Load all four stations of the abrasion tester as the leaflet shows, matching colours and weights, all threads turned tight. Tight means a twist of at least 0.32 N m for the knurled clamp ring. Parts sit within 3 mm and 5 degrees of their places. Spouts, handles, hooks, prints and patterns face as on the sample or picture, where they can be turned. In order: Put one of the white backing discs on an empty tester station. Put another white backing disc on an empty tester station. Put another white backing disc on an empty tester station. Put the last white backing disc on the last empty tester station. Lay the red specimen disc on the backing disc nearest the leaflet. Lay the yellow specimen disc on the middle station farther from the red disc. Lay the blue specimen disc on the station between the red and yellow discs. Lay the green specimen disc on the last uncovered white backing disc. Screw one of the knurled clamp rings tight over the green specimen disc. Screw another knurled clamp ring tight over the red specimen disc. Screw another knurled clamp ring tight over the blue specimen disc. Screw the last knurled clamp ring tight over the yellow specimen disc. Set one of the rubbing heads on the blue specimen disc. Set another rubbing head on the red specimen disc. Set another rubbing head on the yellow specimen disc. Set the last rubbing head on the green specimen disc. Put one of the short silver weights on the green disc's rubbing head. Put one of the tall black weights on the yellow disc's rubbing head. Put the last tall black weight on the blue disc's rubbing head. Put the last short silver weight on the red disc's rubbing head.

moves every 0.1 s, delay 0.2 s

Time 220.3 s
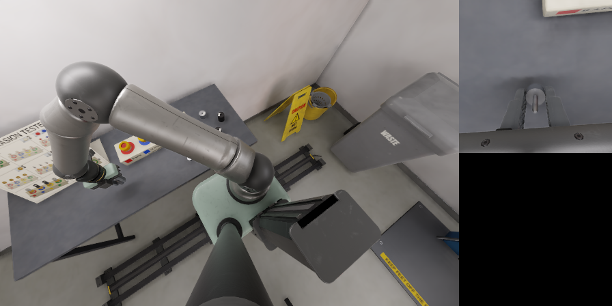C568 R375666292500600500585500552024e443547305

R496484550e509500523
R496487547e507502521
R496491541e505505518
R497496532
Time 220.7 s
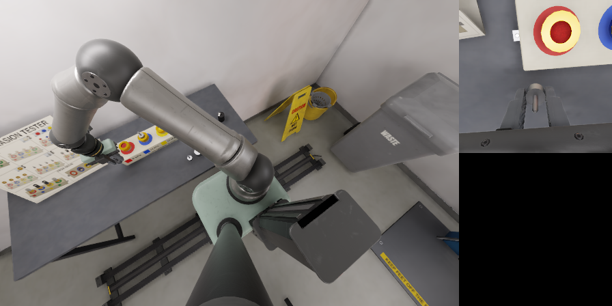C568 R373658314500600499585500552024e447547315

R498498523
R498501515
R499504510
R500506505
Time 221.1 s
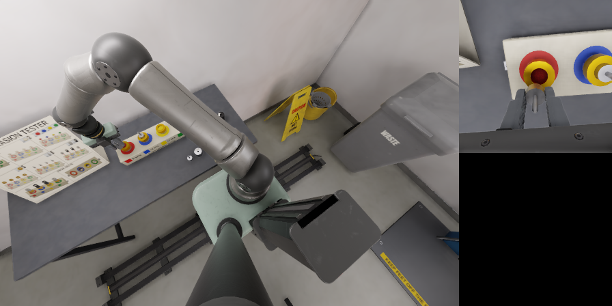C568 R372656326500600499585500552024e448549320

R500504502
R499502501
hold
hold
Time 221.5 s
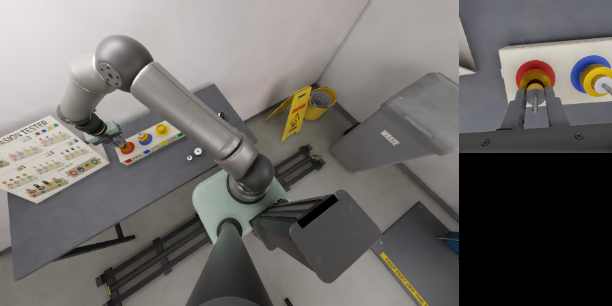C568 R372658329500600500585500552024e448551320

hold
R500503500
R500507500
R500508500
R500507500
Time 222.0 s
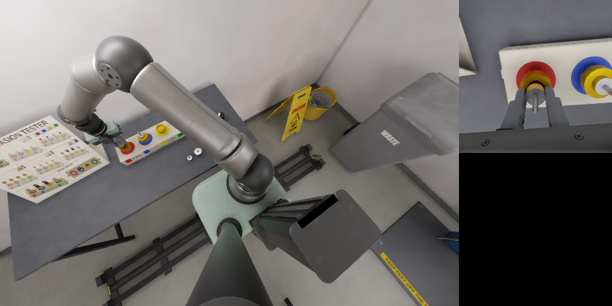C568 R372659329500600500585500552024e447551321

R500505500
R500504500
hold
hold
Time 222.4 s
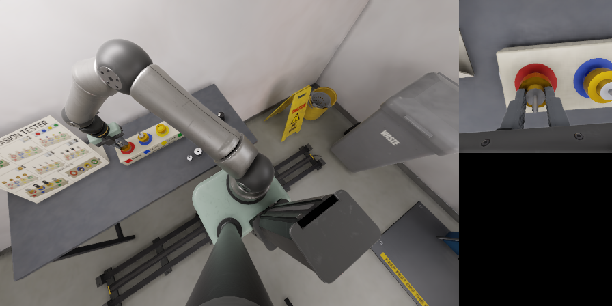C568 R371662329500600500585500552024e446553321

R500500500
hold
hold
hold
R500500500500500500516
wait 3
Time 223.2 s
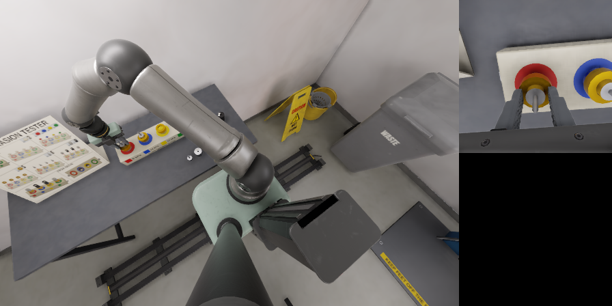C568 R371662329500600500585500552040e446552321

R500497500
R500488500
R501478500
R501469500
R507469499500502500500
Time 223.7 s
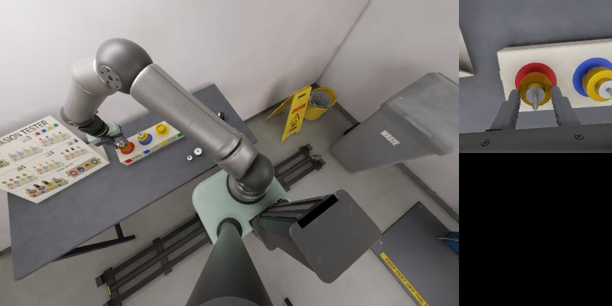C568 R372658329500600500585500552040e448550320

R522481497500504500500
R536495496500507499500
R544503495500512499500
R548507493500515500500
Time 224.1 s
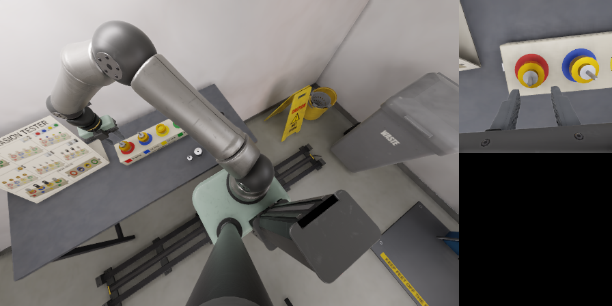C568 R376648328500600500587501549040e453543318

R550510494500516500500
R549512495500516500500
R548513494500516500500
R548513493500516499500
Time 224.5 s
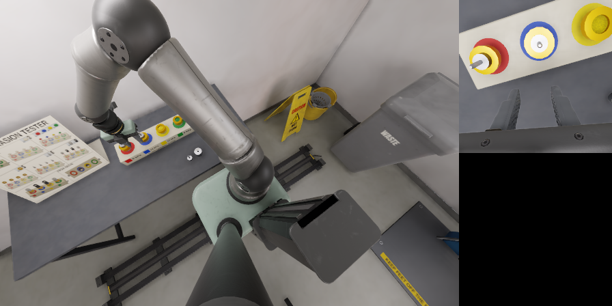C568 R399652325500600500596500527040e466530313

R548514494500516499500
R547515495500516500500
R547516494500516500500
R545516494499515499500
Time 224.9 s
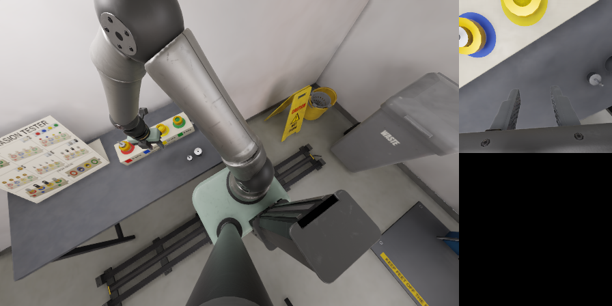C568 R421658322500600500600500502040e472524309

R539515495499513499500
R532513496500510500500
R524511497500506500500
R517509498500504500500
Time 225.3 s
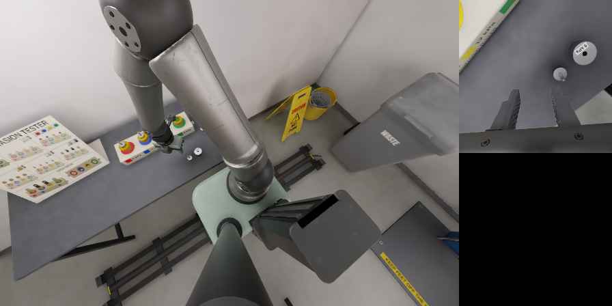C568 R439665320500600500598500481040e474523308

R511507499
R507505499
R504504500
R502503500
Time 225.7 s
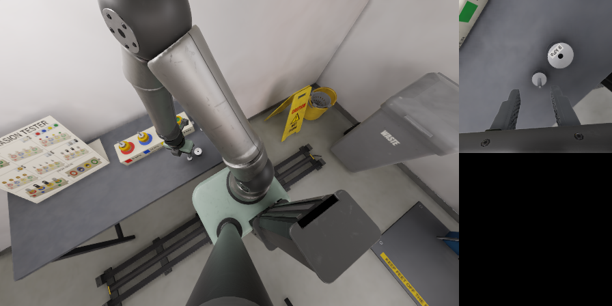C568 R446668319500600500597500476040e473524309

hold
hold
R500511500
R500522500
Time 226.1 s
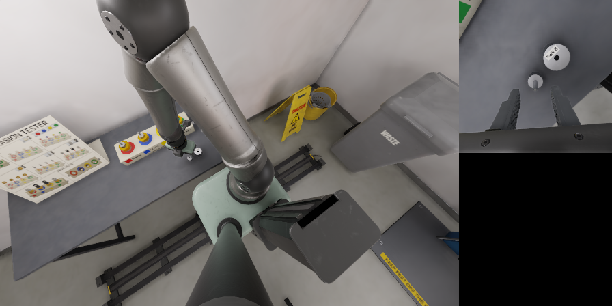C568 R447669319500600500597500476040e473524309

R500523500
R501519500
R501515500
R500511500
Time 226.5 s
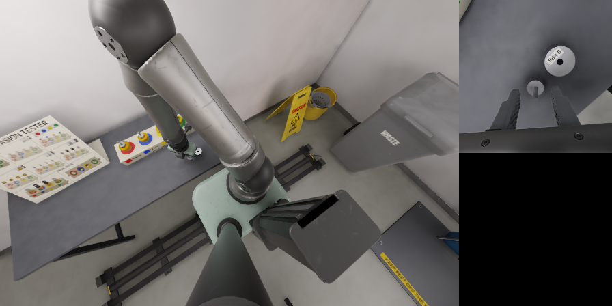C568 R447678318500600500597500476040e463531312

R500507500
R500505500500500500479
hold
hold
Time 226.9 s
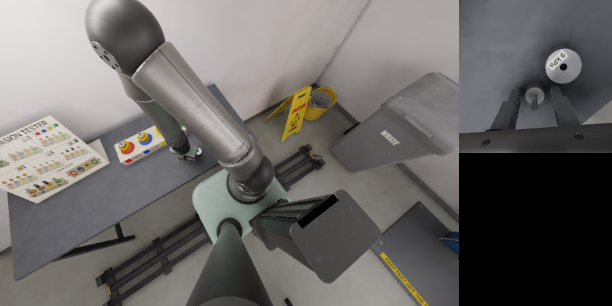C568 R447682319500600500597500476040e460534313

R500500500
hold
hold
hold
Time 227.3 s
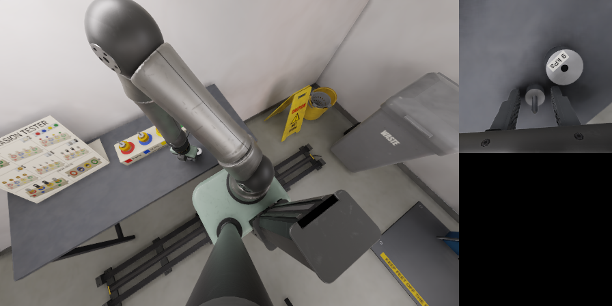C568 R447682319500600500597500476024e460534313

hold
R500498500500500500494
R497490503500499500500
R492480508500496500500
R482473517500489500500e528484507
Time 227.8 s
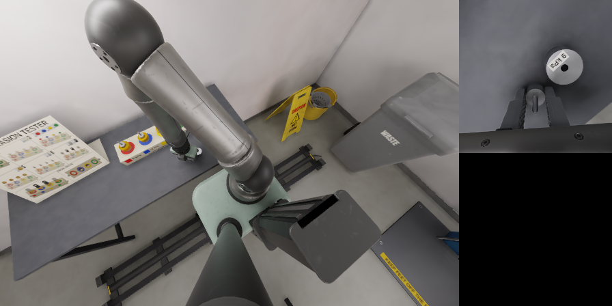C568 R447681319500600500597500476024e462533313

R473469525500481500500e530488514
R469470530500477499500e525493518
R467472531500477500500e518499518
R465475533500477500500e512503519
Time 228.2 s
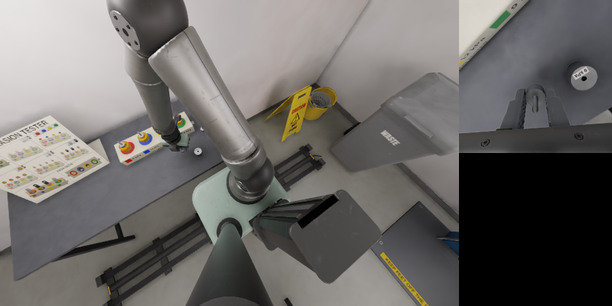C568 R436668329500600500600500502024e473527318

R464478533500477500500e506507519
R466483532500478501500e502511519
R469487529500481501500e499512518
R476492523501486500500e496512515
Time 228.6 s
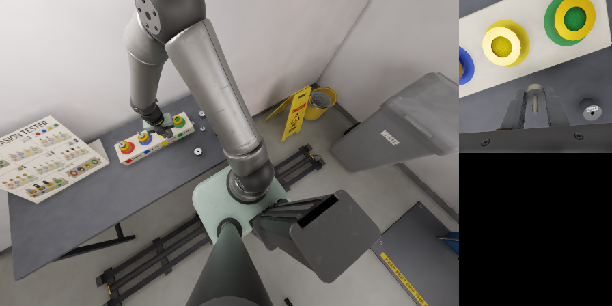C568 R421658344500600500593500536024e477530326

R482497516501491500500e495510511
R488501510500495500500e495508507
R493504507500497500500
R496505504
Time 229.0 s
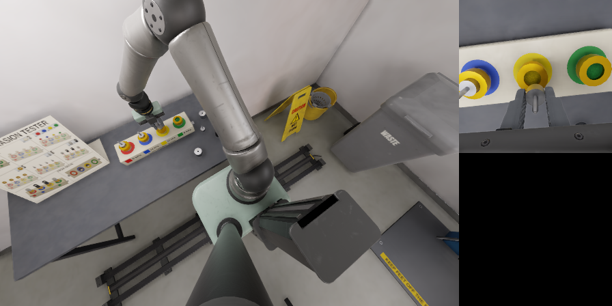C568 R413656351500600500587500550024e475534331

R498505501
hold
hold
hold
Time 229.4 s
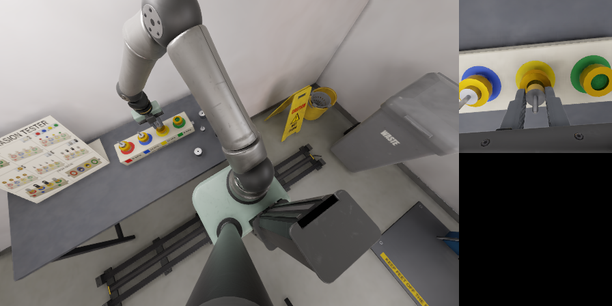C568 R412658353501600500586499551024e473537333

R500503500
R500507501
R500508501
R500507500500500501500
R500505499
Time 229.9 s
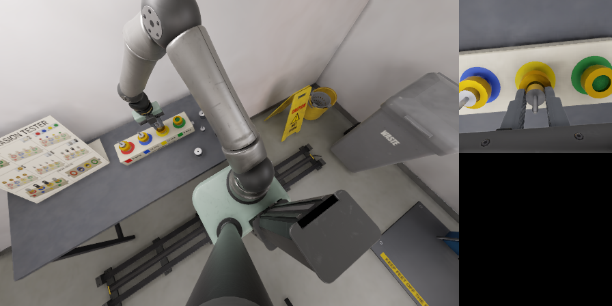C568 R412660353501600500586499551024e472538333

R500504500
hold
hold
R500500500
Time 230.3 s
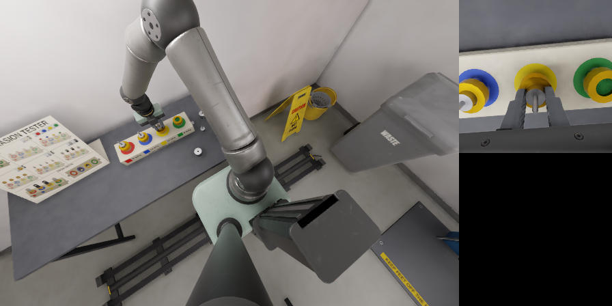C568 R412662353500600500586500551024e472538334

hold
hold
hold
R500500500500500500516
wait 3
R500497500
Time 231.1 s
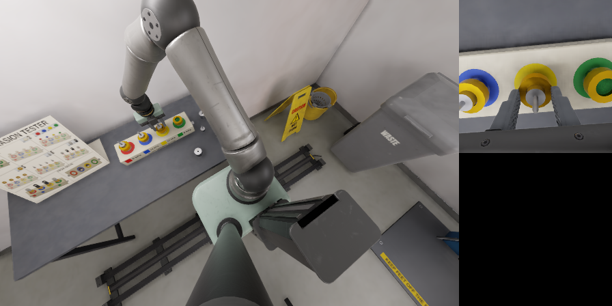C568 R412662353500600500586500551040e472538334

R500488500
R500477500
R501469500
R506469501
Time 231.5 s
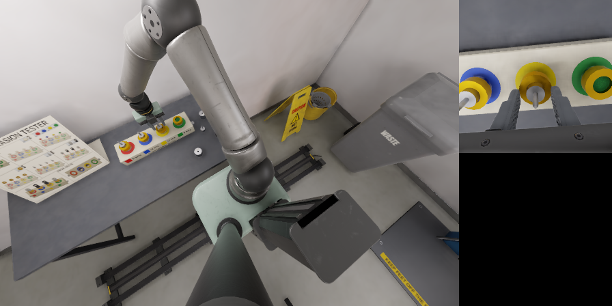C568 R412657353500600500586500551040e474536332

R519481504500499500500
R533494506500497500500
R542505508500496499500
R547511509500495499500
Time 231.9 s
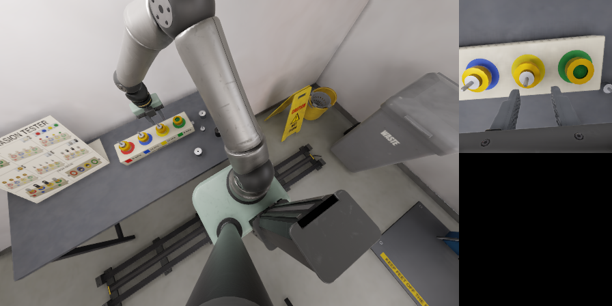C568 R420648354499600500585500553040e483529328

R548515509500495500500
R547518509500495500500
R546520508500495500500e520501511
R543522508499495500500
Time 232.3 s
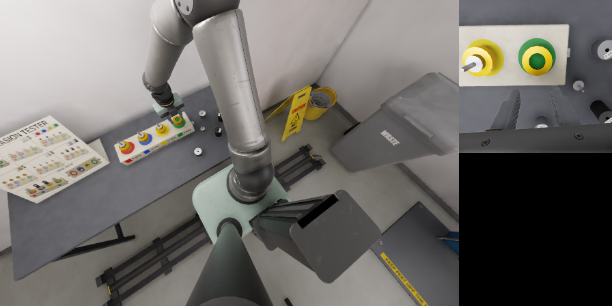C568 R438653357500600501581500559040e490526329

R537521507500496500500
R529519505500497499500
R520516503500498499500
R513513503
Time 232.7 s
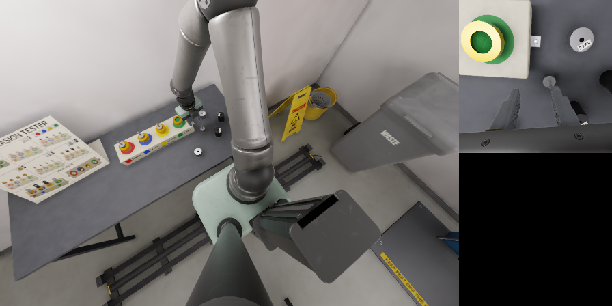C568 R456663360499600500577500564040e497528334

R508510502500499500500
R505508500
R502506500
R500504500
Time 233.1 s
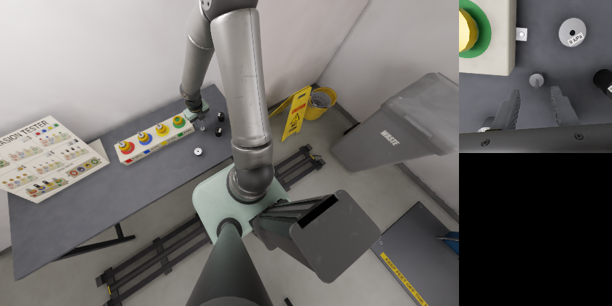C568 R461668361500600500575500566040e498530338

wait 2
R500500500
hold
R500504500
R500514500
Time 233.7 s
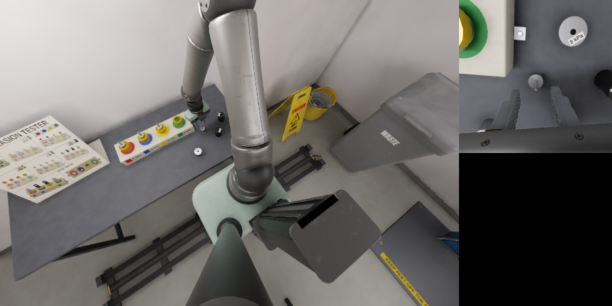C568 R461670361500600500576500566040e497531338

R500521501
R500522501
R500518500
R499513500
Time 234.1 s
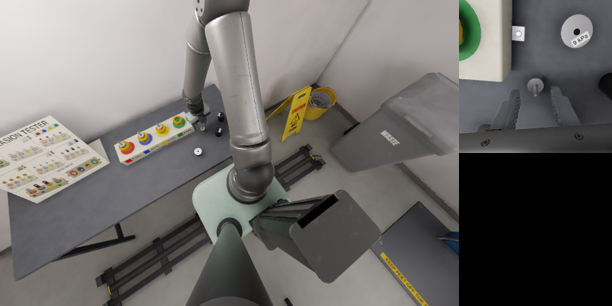C568 R461676362500600500575500566040e493536342

R500509500
R500507500
R500505500
hold
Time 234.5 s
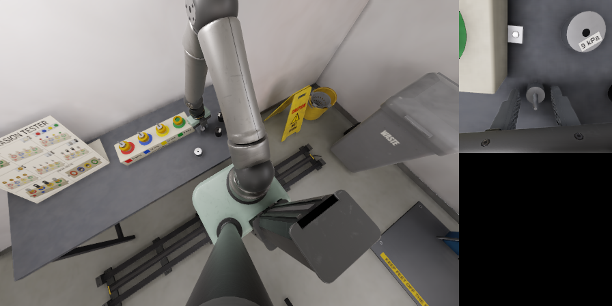C568 R461682361500600500575500566040e489539344

hold
R500500500500500500479
hold
hold
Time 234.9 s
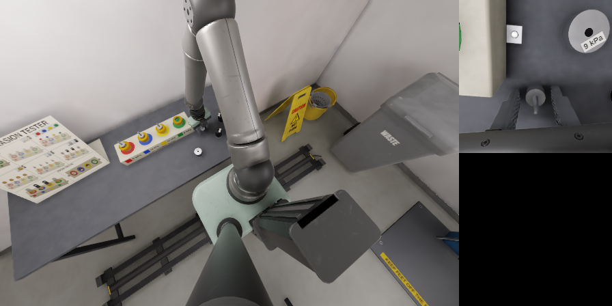C568 R461683362500600500576500566040e489539345

hold
R500499500
R500491500500500500494
R500481500
R498469500500502500500
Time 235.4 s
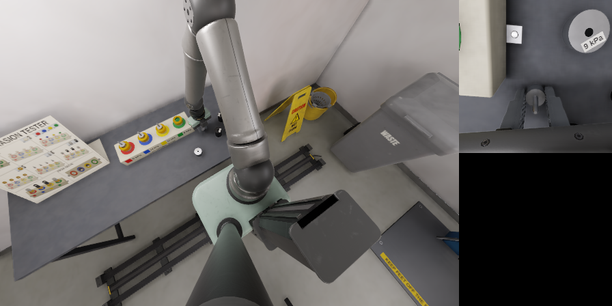C568 R461682361500600500576500566024e490538344

R493461501500504500500
R485458501500505500500
R476460502500505500500
R467469503500506500500
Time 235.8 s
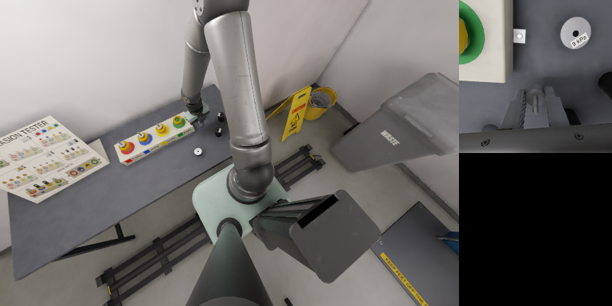C568 R459668362500600500578500562024e497529336

R460479504500506500500e490501497
R460489504500505500500
R466497503500504500500
R474503502500503500500
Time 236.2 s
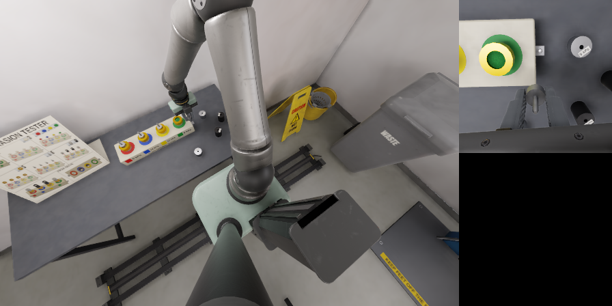C568 R444655363500600500583500555024e493528333

R480505502500502501500
R487505502
R492505501500501500500
R496505500
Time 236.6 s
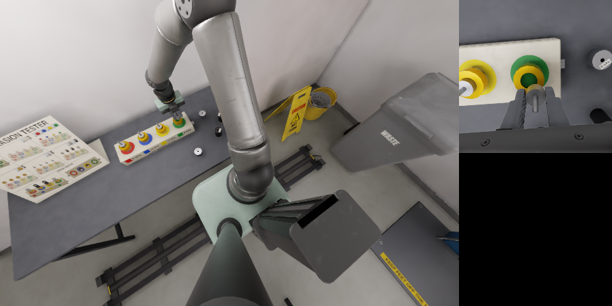C568 R433656364500600500585500552024e487532335

R498504500
hold
hold
R500500500
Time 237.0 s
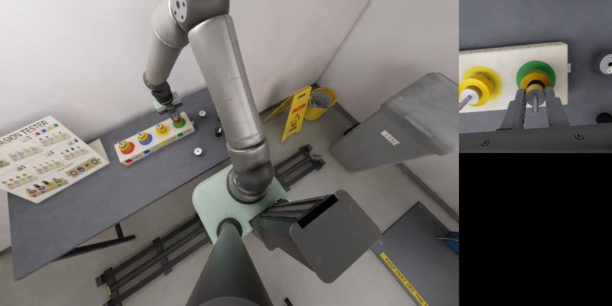C568 R431658365500600500586500551024e486533336

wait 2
R501502500
R501506501
R500508501
R500507500
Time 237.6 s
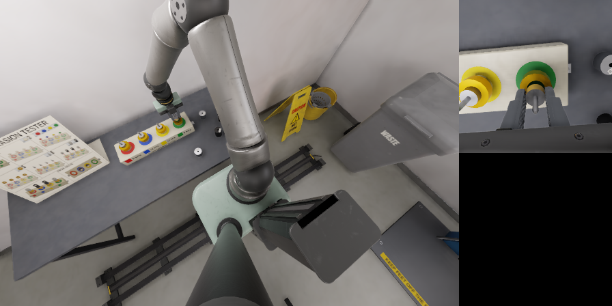C568 R432660365500600500586500551024e485534337

R500505500
R500504500
hold
hold
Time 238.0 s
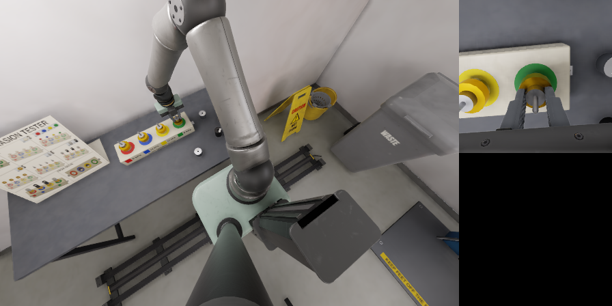C568 R431662365500600500586500551024e484535338

R500500500
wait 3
R500500500500500500516
hold
hold
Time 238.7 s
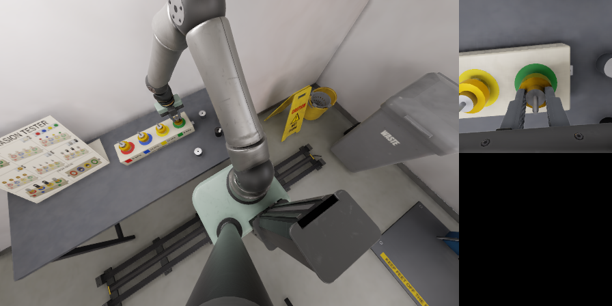C568 R431662365500600500586500551040e484535338

hold
R500498500
R500489500
R501478501
R502467501
